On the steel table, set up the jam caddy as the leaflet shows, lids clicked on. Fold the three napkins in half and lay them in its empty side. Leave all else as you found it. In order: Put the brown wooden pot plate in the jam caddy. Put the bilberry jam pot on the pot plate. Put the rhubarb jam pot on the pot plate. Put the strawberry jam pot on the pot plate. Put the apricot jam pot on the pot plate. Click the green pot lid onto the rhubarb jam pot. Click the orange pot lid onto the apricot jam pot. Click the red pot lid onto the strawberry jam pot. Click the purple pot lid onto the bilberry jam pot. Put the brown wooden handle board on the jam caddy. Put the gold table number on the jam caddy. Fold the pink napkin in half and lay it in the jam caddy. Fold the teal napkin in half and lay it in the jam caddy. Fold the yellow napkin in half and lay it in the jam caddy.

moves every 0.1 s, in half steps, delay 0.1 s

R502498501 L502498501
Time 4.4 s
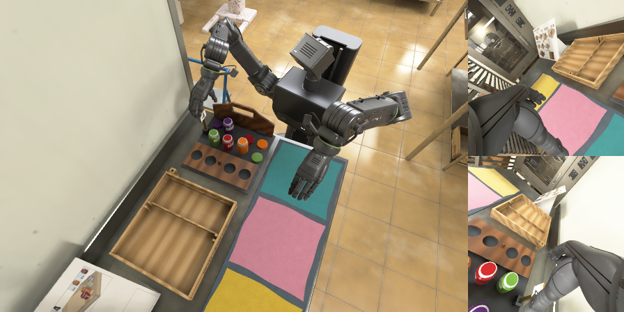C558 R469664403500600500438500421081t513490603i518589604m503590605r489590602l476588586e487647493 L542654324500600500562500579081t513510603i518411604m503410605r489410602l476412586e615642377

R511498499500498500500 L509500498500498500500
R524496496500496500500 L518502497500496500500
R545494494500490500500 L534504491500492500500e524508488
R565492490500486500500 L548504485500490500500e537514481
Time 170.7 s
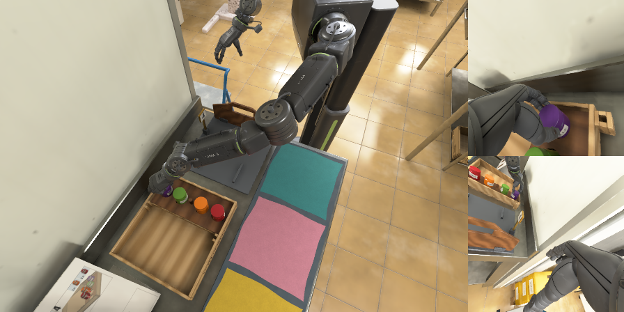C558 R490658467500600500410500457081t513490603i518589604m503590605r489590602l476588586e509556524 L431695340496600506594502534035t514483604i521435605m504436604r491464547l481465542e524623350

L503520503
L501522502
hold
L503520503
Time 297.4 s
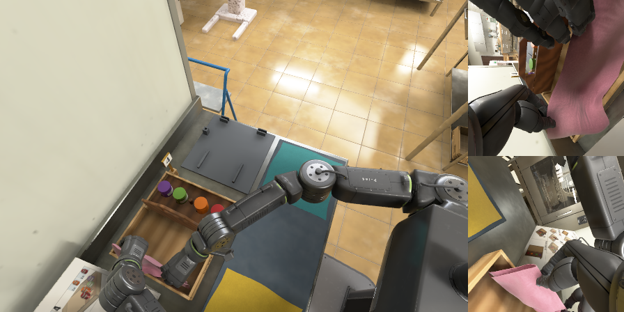C558 R452682267449586502453474415000t512529606i514540605m503540606r490538602l477540592e550649320 L419682283435575512463482409000t513468606i519457606m504457607r489461602l476460592e495646212

R520506533515500492500 L520506533517500492500
R520508533515500492500 L520508533517500492500
R520510533517500492500 L518510530517500492500
R518512530517500492500 L518512530517500492500
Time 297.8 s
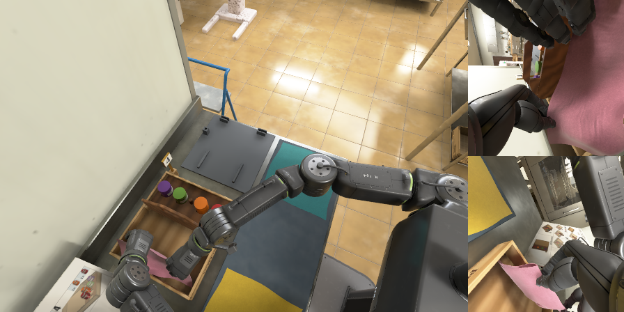C558 R455684274453588511452485414000t511529606i514540605m503540606r490538602l477540592e551647325 L422684290438576520462494408000t513468606i519457606m504457607r489461602l476460592e496649213

R518514530517500492500 L518514530517500492500
R518516530517500490500 L518516530517500492500
R519518528519500491500 L517518528517500492500
R518522526519500491500 L517522528519500493500
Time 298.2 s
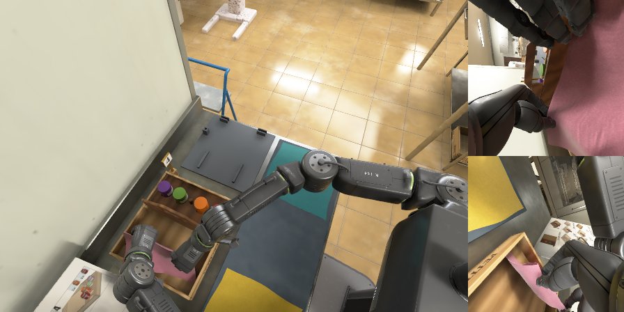C558 R458687279458588520452497413000t511529606i514541605m503540607r490538602l477540592e552646327 L424687295442577527462505407000t513468606i519457606m504457607r489461602l476460592e496653214

R516524525519500491500 L516524525519500491500
R514526523517500490500 L514526523519500493500
R513528520517500492500 L513528520517500492500
R511530518517500492500 L513530518517500492500
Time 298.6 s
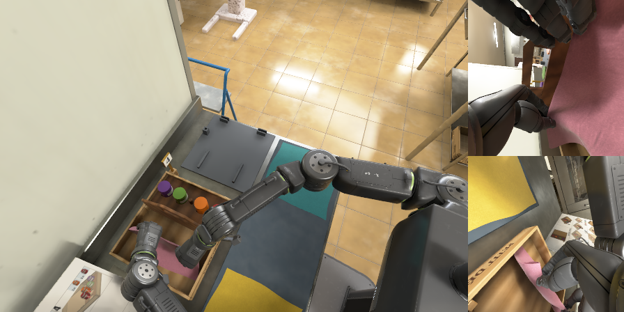C558 R460692283462588529452509413000t511529606i514541605m503540607r490538602l477540592e552646326 L426692299446576536463516409000t513468606i519457606m504457607r489461602l476460592e497659216

R512530516516500494500 L512530516516500494500
R510528515514500494500 L511528513514500494500
R509524513512500495500 L511524512512500495500
R507518510509500496500 L510518509509500496500
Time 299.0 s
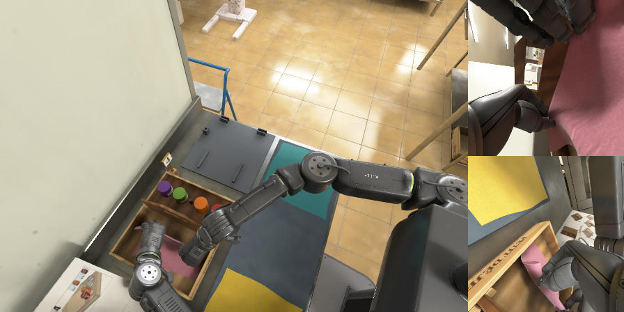C558 R461697286465586537453518414000t511529605i514541605m503540607r490538602l477540592e551647325 L428697302449575542464526410000t513468606i519457606m504457606r489461602l476460592e498664217

R508512507 L508512507
R507506504502500499500 L505506504
R506502502
hold
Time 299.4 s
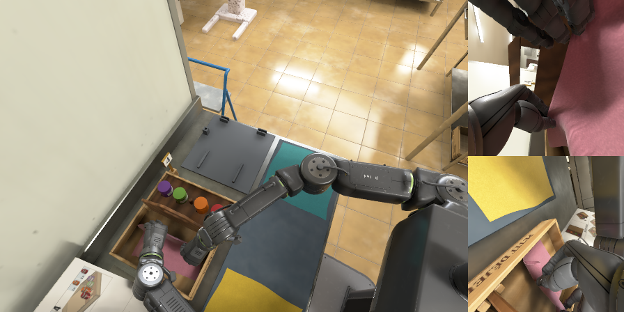C558 R462699287466586539453521414000t511529605i514541605m503540607r490538602l477540592e551647325 L428699303450574544464528411000t513468606i519458606m504457606r489461602l476460592e498666218

hold
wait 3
R502498499
hold
hold
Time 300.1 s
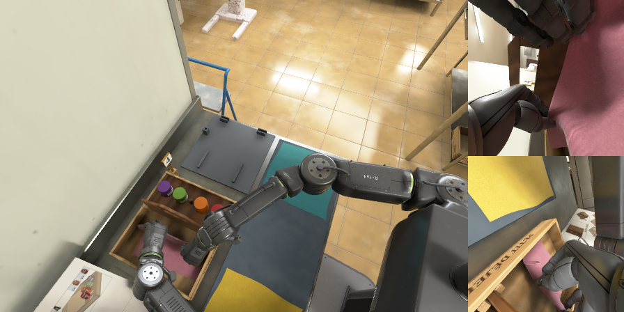C558 R462699287466586539453521414000t511529605i514541605m503540607r490538602l477540592e551647324 L428699303450574544464528411000t513468606i519458606m504457606r489461602l476460592e498666218

hold
hold
R505500504502500499500e498512493 L506500502502500499500
R505504506507500498500e499514489 L507502504505500497500e502502509
R507508506509500496500e496516484 L507506506510500495500e504508514
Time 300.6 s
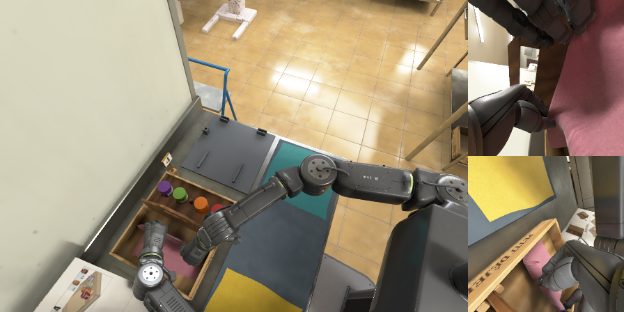C558 R462699287467585540453522415000t511529605i514541605m503540607r490538602l477540592e551648324 L428699303450574545464530411000t513468606i519458606m504457606r489461602l476460592e498666218

R508510509512500495500e497512480 L506510508512500493500e508512517
R507514510514502494500 L508514509514500494500
R508518509517500492500 L510518509514500494500
R508518509514500494500 L508518509514500494500
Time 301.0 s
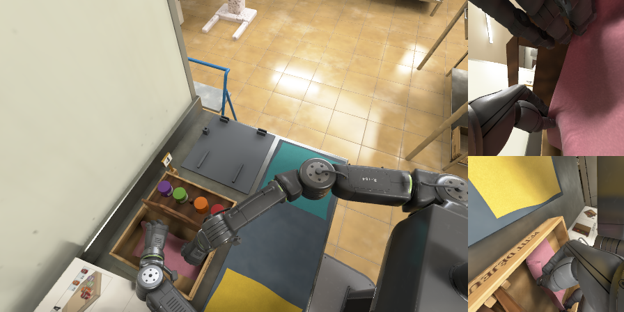C558 R462701289470584546453529416000t511529605i514541605m503540607r490538602l477540592e551650322 L429701304453573550465537414000t513468606i519458606m504457606r489461602l476460592e499668220

R507516506512500495500 L507516506512500495500
R507512504509500496500 L507514504509500496500
R506508502507500498500 L507508504507500498500
R506504502
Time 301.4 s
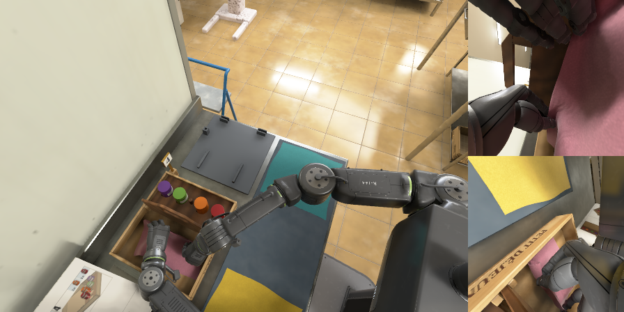C558 R463704290472581552455537419000t511529605i514541605m503540607r490538602l477540592e550650318 L429704306455570555466544417000t513469606i518458606m504457606r489461602l476460592e500672222

hold
L504498499
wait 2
Rt503521492i502490496m501494496r500501500 Lt501479492i498512495m500506497l500499500
Rt502513495i503496498m500500497r500505500l500504500 Lt500488495i499505498m500501498r500496500l499496500
R502498499t501504498i502505500m500506498r500508500l499507500 Lt500498498i499497500m500496499r500492500l500492500
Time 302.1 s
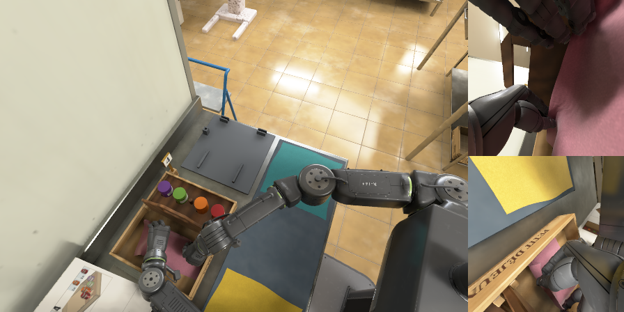C558 R463705290472580553455537419000t512529605i516541605m504541607r490538602l477540592e550651318 L429705306455570556467545417000t513469606i519458606m504457606r489461602l477460592e501672223

Rt500501499i501508501m499507499r500508500l501506499 L504498499t499501499i499492501m500494499r500491500
Ri500509500m500507500r500507500l500507500 Lt499502499i499494499m500495499r500493500l500494500
Rt500499500l500505500 Ll500496500
Ri500502500m500501500 L504496499i500499499
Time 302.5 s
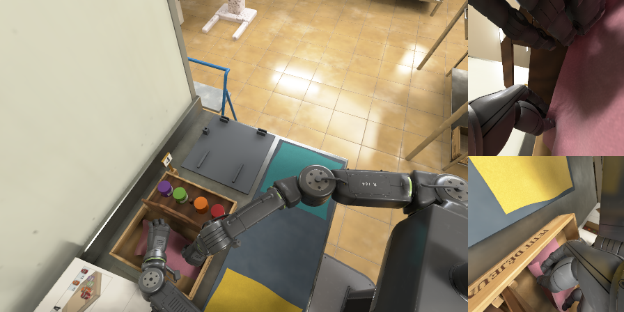C558 R463705289472580553455537419005t512531604i518549605m503548605r490547602l477548592e550651318 L429705306455570556467545417005t513469604i518452605m504452605r489452602l476452592e501672223

Ri500499500 Ll501498500
Rt500497500i500501500m500502500r500503500l500504500 Lt500503500i500497500m500497500r501497500l501496500
Ri500502500r500503500
Lr500497500
